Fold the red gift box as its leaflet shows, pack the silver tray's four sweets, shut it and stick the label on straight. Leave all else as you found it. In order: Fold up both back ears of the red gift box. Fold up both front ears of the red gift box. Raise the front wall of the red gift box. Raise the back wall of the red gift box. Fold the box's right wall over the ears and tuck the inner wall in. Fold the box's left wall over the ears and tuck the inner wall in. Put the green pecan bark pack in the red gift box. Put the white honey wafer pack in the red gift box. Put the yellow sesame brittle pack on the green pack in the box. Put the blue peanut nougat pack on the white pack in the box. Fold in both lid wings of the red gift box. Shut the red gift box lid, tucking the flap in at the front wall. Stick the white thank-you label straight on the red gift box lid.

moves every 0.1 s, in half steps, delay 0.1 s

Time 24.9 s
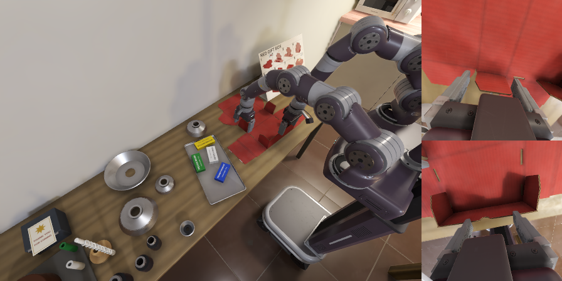C552 R600692420500600500577500564092e624570412 L544704437500600500564500423094e571600395

hold
hold
L514500490
L524498480
L522490480
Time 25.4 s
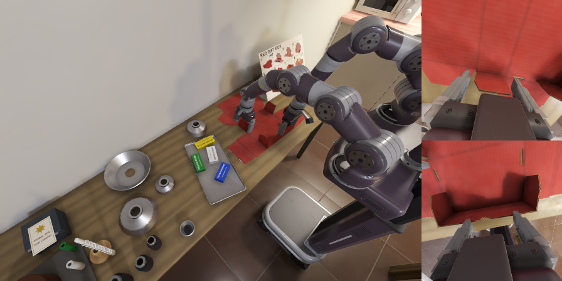C552 R600692420500600500577500564092e624570412 L546704435500600500564500423094e572597394

L512482486
L514480484
L518476480
L522472474
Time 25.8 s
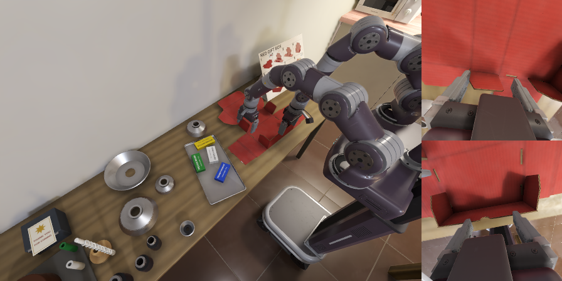C552 R600692420500600500577500564091e624570412 L548700433499600501564502423094e574590393

L528472466
R500500500500500500500 L498502504500500500500
hold
hold
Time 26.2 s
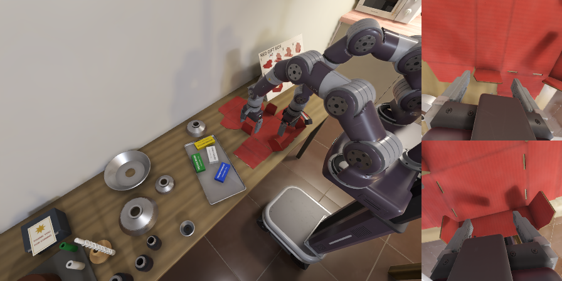C552 R600692420500600500576500565092e624570412 L549697432499600501564502423094e574588392

hold
hold
R492508512500498500500 L502476498
R480516528500494500500 L502452498
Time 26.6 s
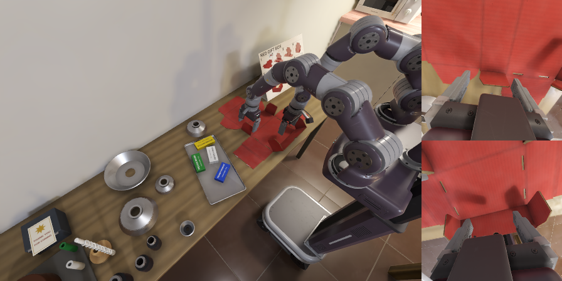C552 R600692420501600500576500565092e623570412 L549697432499600501564502423094e574587392

R471522538500492502500 L504436496
R469526542500492502500 L510432492
R471534538500494502500 L528448472498498498500
R478538530500494502500 L545472453496496496500
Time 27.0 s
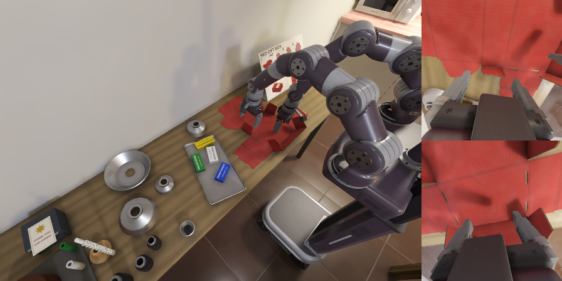C552 R594697429500600500573500569092e620578418 L550684431499600502564502423094e577576388

R486540518 L555492441494496494500
R494540510 L557500441494496494500
R500536502502500500500 L557502439494494496500
R502530500 L557504439494494496500
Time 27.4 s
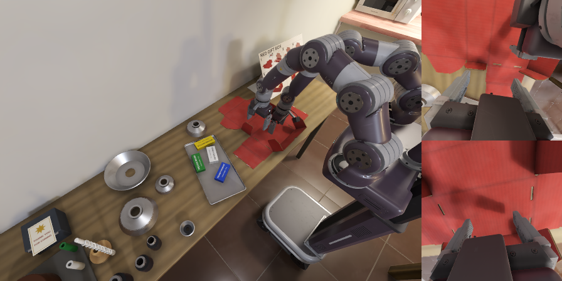C552 R591706432500600499571500570092e618586420 L561683420502600498566498425094e582569384

R502524498 L557502439494496494500
R502518498 L555502441494496494500
R500514498 L553504445494496494500
R500512500 L547510451494496496500
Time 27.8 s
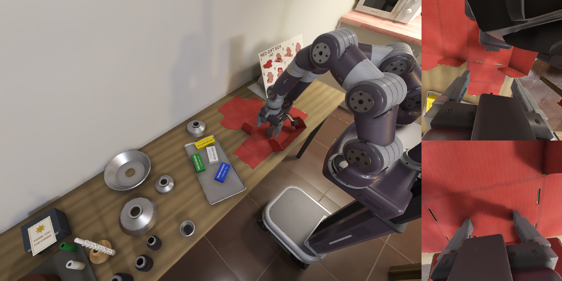C552 R591710432500600500571500570092e617589420 L573683407505600495569493428094e586564381

R502516500 L532522468
R502518500 L516534482498498498500
R502522500 L506536494
L500532500
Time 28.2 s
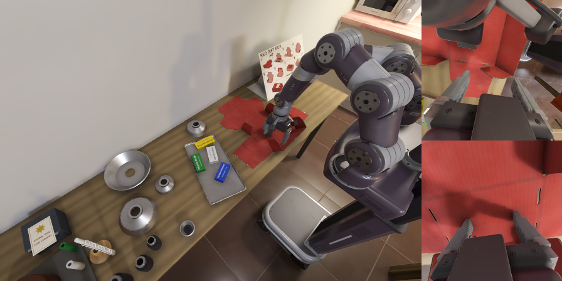C552 R591710432500600500571500570092e616589421 L579689401507600493570490429094e586568383

L490526510
L480520520502500502500
L470508530506500504500
L463500539508502508500
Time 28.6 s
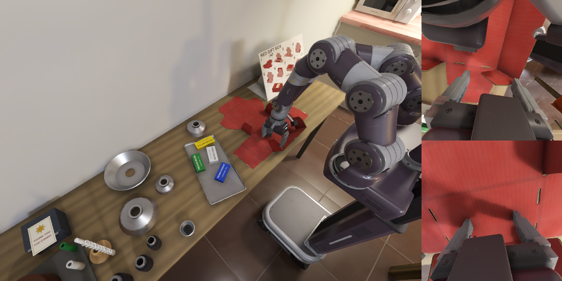C552 R591710432500600500571500570092e616590421 L576693403507600493570490430094e584571385

L461506541510500510500
L463510539510500510500
L472514528508500508500
L480516518506500506500
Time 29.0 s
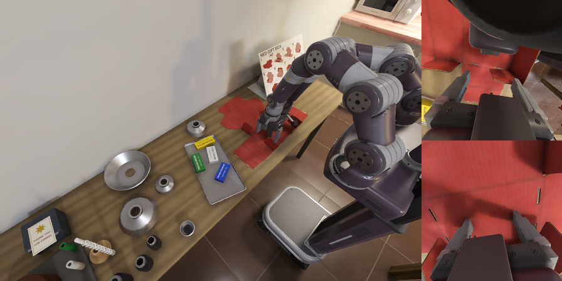C552 R591710432500600500571500570092e616590421 L569692411502600498570497429094e582573386

hold
L496510502
hold
hold
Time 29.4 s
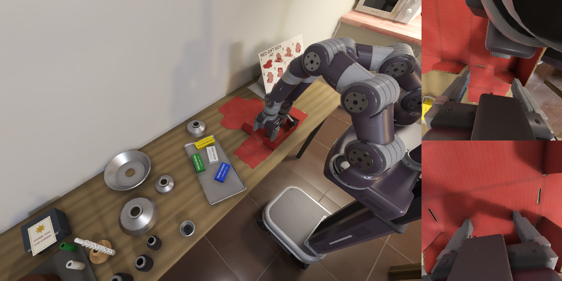C552 R591710432500600500571500570092e616590421 L568693412501600499570498429094e581574386

R502488500 L496510502
R500450500 L496512502
R496410502
R502394498
R522406480
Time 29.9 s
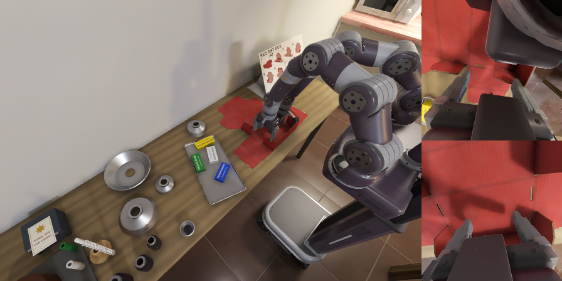C552 R591698433500600500571500570092e621577419 L568693412502600498570497429094e581574386

R541434459
R553466445
R557490441
R547514453
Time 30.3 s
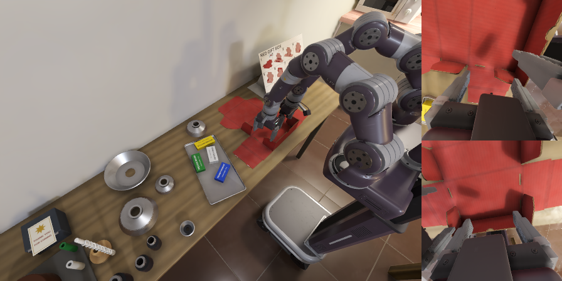C552 R599687424499600500571500570092e627566412 L568693412502600498570497429094e581574386

R532526470
R514526486
R504520494
R500514498
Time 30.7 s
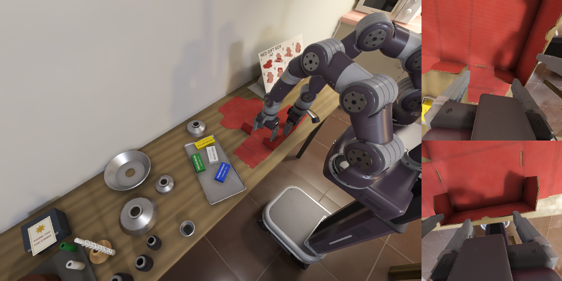C552 R605691419500600500571500570092e625568411 L568693412502600498570497429094e581574386

R500512500
R500516500
R500520500 L498506502
L488484510
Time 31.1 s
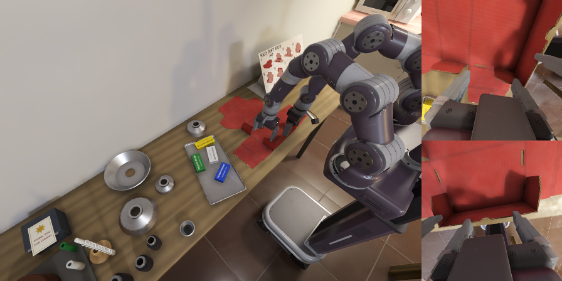C552 R605692419500600501571500570092e625569411 L568693412502600498570498429094e581574386

L474462524
L451464549
L433486567502500502500
L423510575
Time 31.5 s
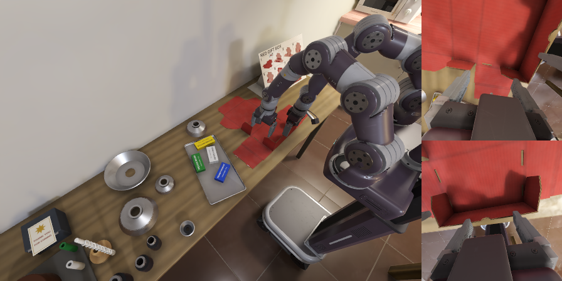C552 R605692419500600501571500570092e625569411 L561687419500600500570499429094e579574387

L427524571
L455550545
L480568518
L496570504
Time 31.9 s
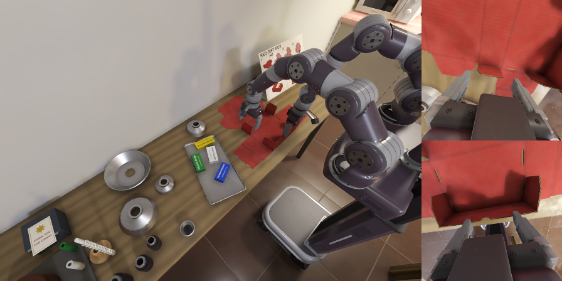C552 R605692419500600500571500570092e625569411 L549695431500600499570499429094e573588392

L500554500
L500532498
L500512500
hold
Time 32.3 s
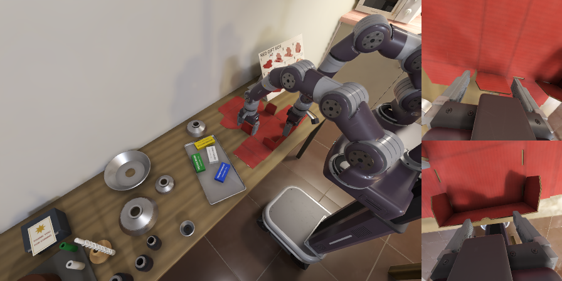C552 R605692419500600500571500570092e625569411 L548704431500600500570500429094e572594393

hold
L512498490
L522498480
L520496482
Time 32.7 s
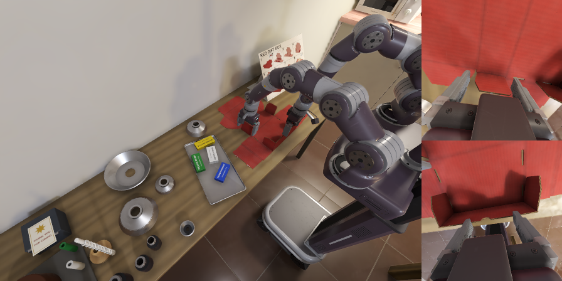C552 R605692419500600500571500570092e625569411 L550704430500600500570500429094e573592392

L512492490
L512490490
L512486488
L514484486
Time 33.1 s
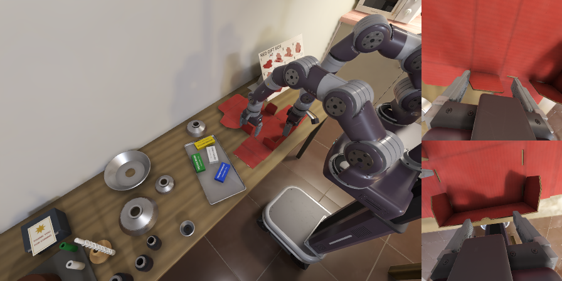C552 R605692419500600500571500570092e625569411 L552702428499600501570502429094e575588392

R500520500 L516484484
L518482480496500496500
L522482476
R498498500500500500500 L496500506502500502500
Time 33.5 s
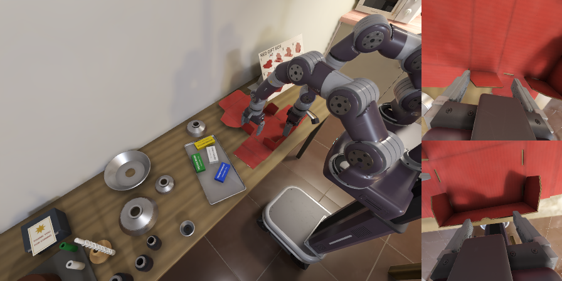C552 R605692419500600500570500571092e625569411 L554697426499600501570502429094e576583390

hold
R500500500 L494504506500500500500
hold
L504498498
